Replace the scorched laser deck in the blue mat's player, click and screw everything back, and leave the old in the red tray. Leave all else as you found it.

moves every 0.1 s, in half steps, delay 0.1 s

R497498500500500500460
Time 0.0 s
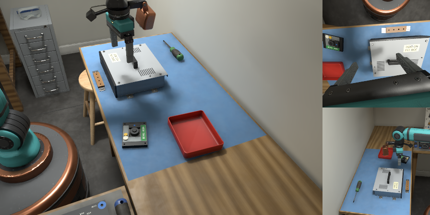C543 R466619444500600500448500585110

R496502498500526500460
R495508496500566500460
R494512495500604500460
R493516493500624500460
R491516491500632500468
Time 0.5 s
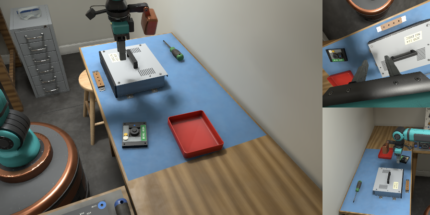C543 R466620443500600500475500597048

R491518491499634498500
R493516493499634498500
R493516493499634498500
R493516493500634500500
R491518491500634500500
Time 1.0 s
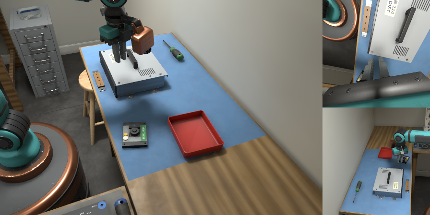C543 R464625441500600500573500568016

R491518491500634500500
R491516491500634500500
R493516493500634500500
R493518493500634500500
R493520493500634500500
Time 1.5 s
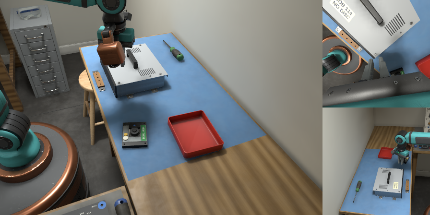C543 R463629440500600500597500477016

R491522491500634500500
R491530491500628500500
R493542493501618502500
R494548495501590502500
R496548498500552500500
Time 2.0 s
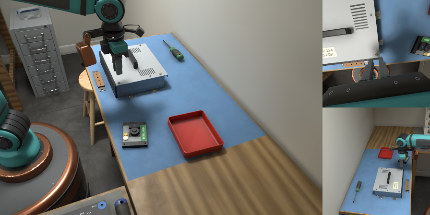C543 R462635438500600500540500408016

R497538500
R497522500500504500500
R497510500
hold
hold
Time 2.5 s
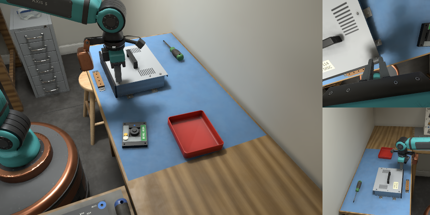C543 R461642438500600500525500403016

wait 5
R497496500
hold
hold
hold
R497506500
R497514500
R498520501
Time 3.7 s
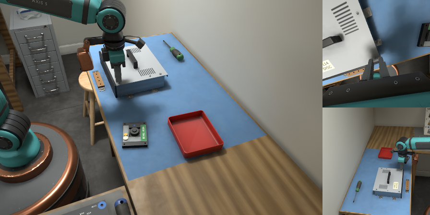C543 R461642438500600500525500403016

R498520501
R498514501499502498500
R497506500
hold
R497498500500500500500
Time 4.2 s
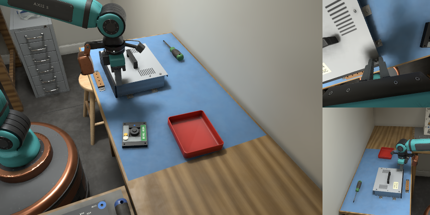C543 R461646438500600500525500403016

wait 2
R500498500500456500484
R500498500500410500500
R498498501500374500500
R498498501500362500500
R498498501500358500500
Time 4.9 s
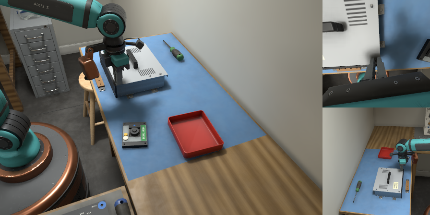C543 R461646438500600500552500414007

R498498501500356500500
R498498501502356499500
R497498502502356499500
R497498502502356499500
R497498502500356500500
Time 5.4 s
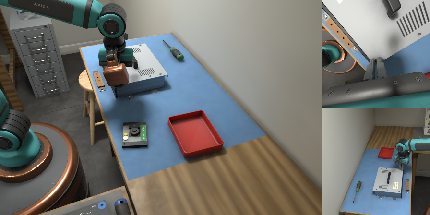C543 R462646438500600500599500511008

R496498501500356500500
R496498501500356500500
R496498501500356500500
R496498501501356502500
R496498501501354502500
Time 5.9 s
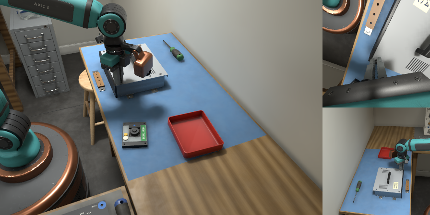C543 R462646438500600500540500592008

R496498501501354502500
R494498499500356500500
R494498499500356500500
R494498499500356500500
R496498498500356503500
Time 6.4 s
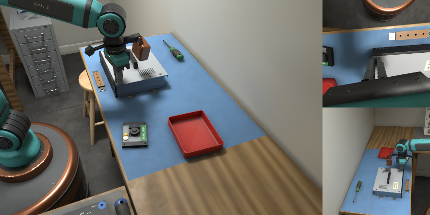C543 R462646438501600500441501580008

R496498498500356503500
R496498498498356501500
R496498498498356501500
R496498498498356501500
R498498497498356501500
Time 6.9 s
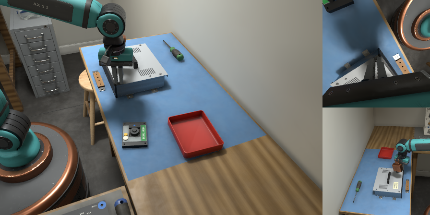C543 R462646438501600500400501499008

R498498497498356501500
R498498497498356501500
R499498498498362501500
R499498498499398498500
R499498498499442498500
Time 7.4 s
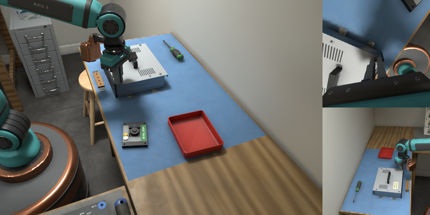C543 R461646438500600501460500409008

hold
hold
hold
hold
R499498498500548500510
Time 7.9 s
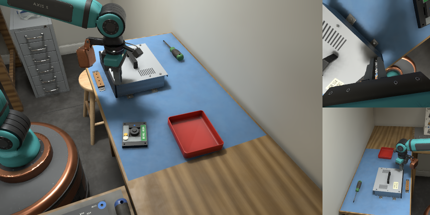C543 R461646438500600500484500401008

R499496498500594500507
R499496498500630500500
R497496500500640500500
R497496500500642500500
R497496500500644500500
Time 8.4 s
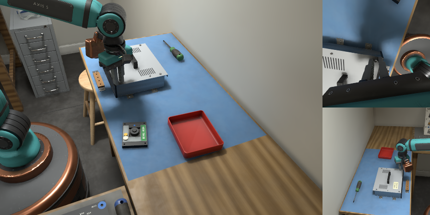C543 R462645438500600500423500437015

R498498501500644500500
R498498501500644500500
R498498501500642500500
R497498500500642500500
R497498500500642500500
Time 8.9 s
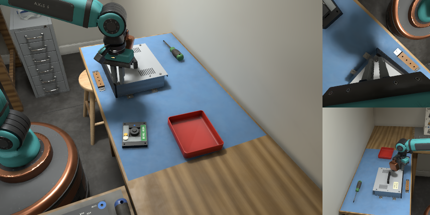C543 R462645438499600500407500536015

R497498500499644498500
R497498500499644498500
R497498500499644498500
R497498500500642500500
R498498501500642500500
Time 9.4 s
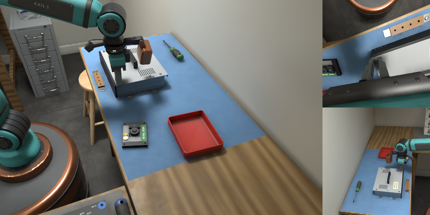C543 R461645438500600500485500599015

R498498501500642500500
R498498501499644498500
R497498500499644498500
R497498500499642498500
R497498500500642500500
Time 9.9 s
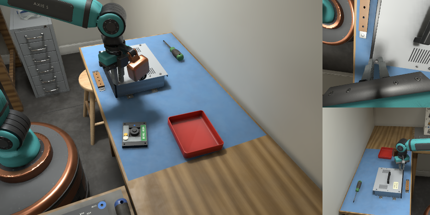C543 R461645438500600500578500563015

R500498500500642500500
R500498500500644500500
R500498500500644500500
R497498500500644500500
R497498500500642500500
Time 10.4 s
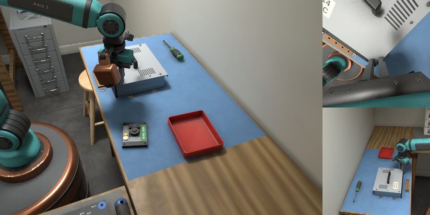C543 R462646438500600500593500464015

R497498500500642500500
R498498501500634500500
R498498501501596502500
R498498501501552502500
hold
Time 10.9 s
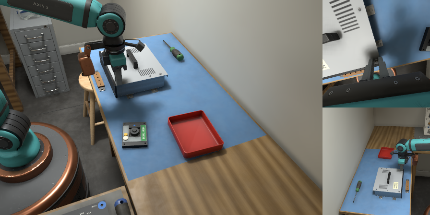C543 R461646438500600500529500404015

hold
hold
hold
R497498500500454500485
R497498500499406498500
R497498500499370498500
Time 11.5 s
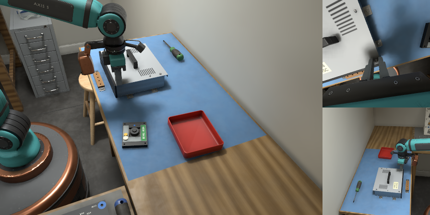C543 R461646438500600500529500404009

R497498500500360500500
R497498500500358500500
R497498500500356500500
R497498500500356500500
R497498500500356500500
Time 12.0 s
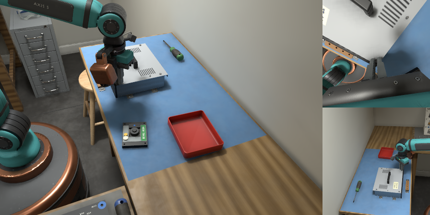C543 R462646438500600500593500462007

R497498500500358500500
R497498500500358500500
R497498500502358499500
R497498500502356499500
R497498500502356499500
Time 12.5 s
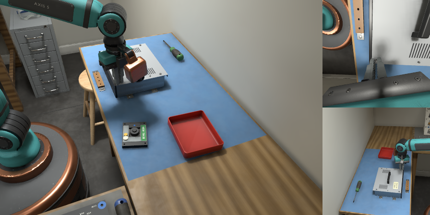C543 R462646438500600500572500569007

R497498500500356500500
R497498500500356500500
R497498500500358500500
R497498500500358500500
R497498500500358500500
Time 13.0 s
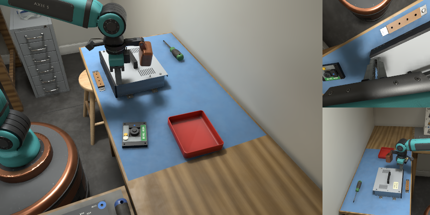C543 R462646438500600500476500597007

R497498500500356500500
R497498500500356500500
R496498498500356500500
R496498498500358500500
R497498500498358501500
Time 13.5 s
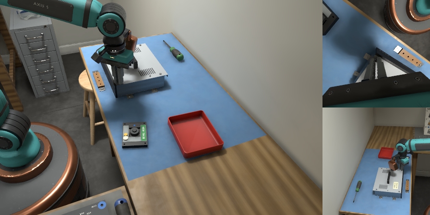C543 R462645438500600500404500527007

R499498498498358501500
R499498498498356501500
R499498498498356501500
R499498498500356500500
R499498498500366500500
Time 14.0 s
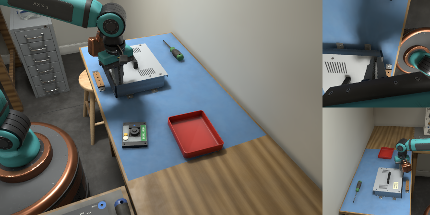C543 R462645438500600500428500430007

R499498498500404500500
hold
R499498498499482498500
hold
hold
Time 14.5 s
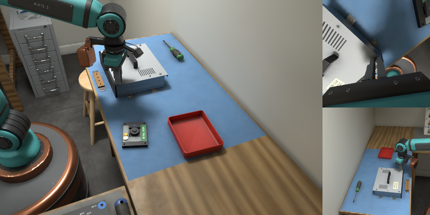C543 R462645438500600501484501401007

hold
R499498498498548501510
R499498498498594501508
R497498500500632500500
R498496501499642498500
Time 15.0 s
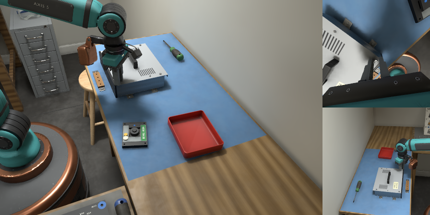C543 R462645438500600500464500407015

R497496500499644498500
R498496501500642500500
R497498500502642499500
R497498500502642499500
R497498500500644500500
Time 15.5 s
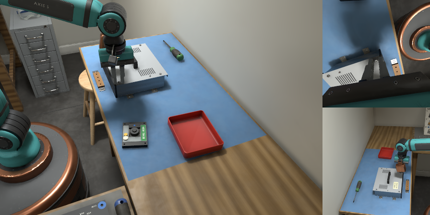C543 R462645438500600500401500484015

R497498500500644500500
R498498501500644500500
R498498501499642498500
R498498501499642498500
R497498500500642500500
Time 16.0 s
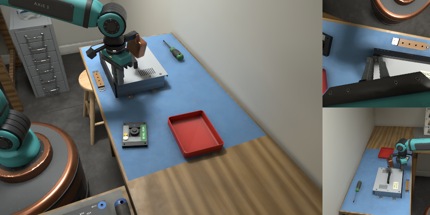C543 R462645438499600500437500578015

R497498500500644500500
R497498500500644500500
R498498501499642498500
R498498501499642498500
R497496500500642500500
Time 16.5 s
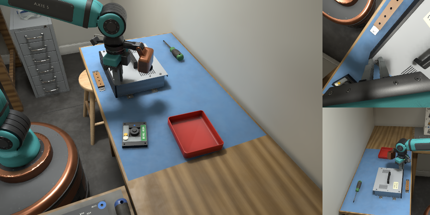C543 R462645438499600500526500597015

R499498498500644500500
R499498498500644500500
R498498501500644500500
R498498501500642500500
R498498501500642500500
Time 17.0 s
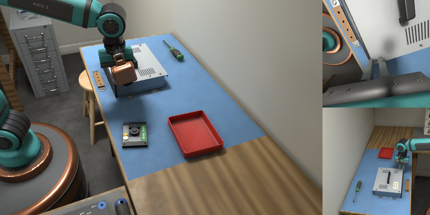C543 R462645438500600501597500526015

R497498500498642501500
R497498500500642500500
R497498500500644500500
R500500500500636500500
R500500500501596502500
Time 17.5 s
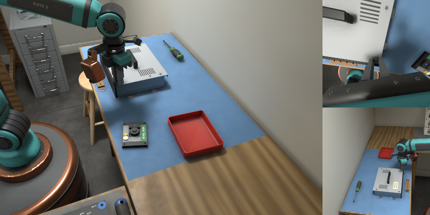C543 R461645438501600500563500423015

R500500500501552502500
R497498500
hold
hold
hold
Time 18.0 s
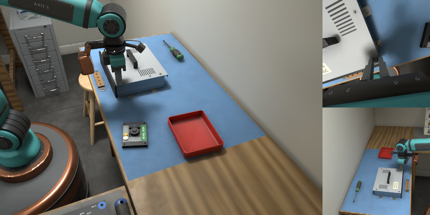C543 R462646438500600500525500403015

R497498500499452498485
R498498501499406498500
R498498501500370500500
R497498500500360500500
R497498500500358500500
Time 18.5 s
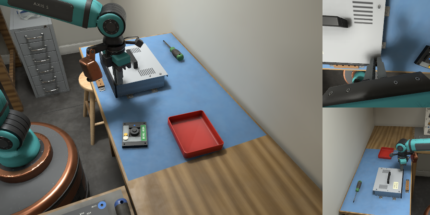C543 R462646438500600500569500428007

R497498500500356500500
R497498500500356500500
R497498500500356500500
R497498500502356499500
R497498500502358499500
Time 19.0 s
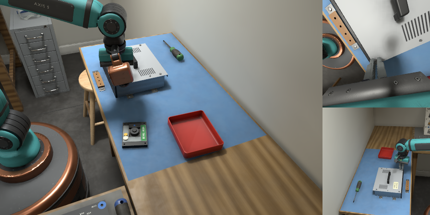C543 R462646438499600500599501514007

R497498500502358499500
R497498500500358500500
R497498500500356500500
R497498500500356500500
R497498500502356499500
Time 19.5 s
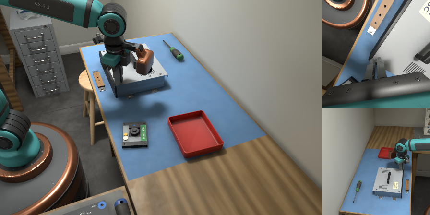C543 R462646438499600500527500596007

R497498500502358499500
R497498500500358500500
R497498500500358500500
R497498500500356500500
R497498500500356500500
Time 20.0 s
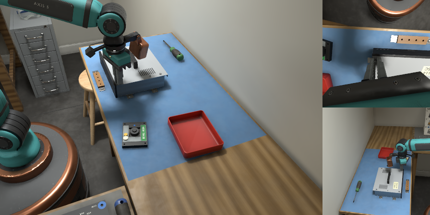C543 R462645438500600500431500572007

R497498500500356500500
R497498500500358500500
R497498500498358501500
R499498498498358501500
R499498498498356501500
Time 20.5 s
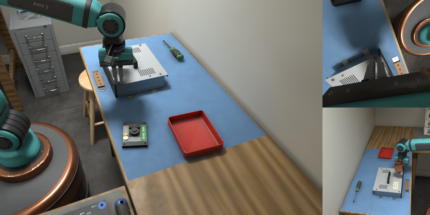C543 R462645438500600500403500476007

R499498498498356501500
R499498498500356500500
R499498498500366500500
R499498498500404500500
hold
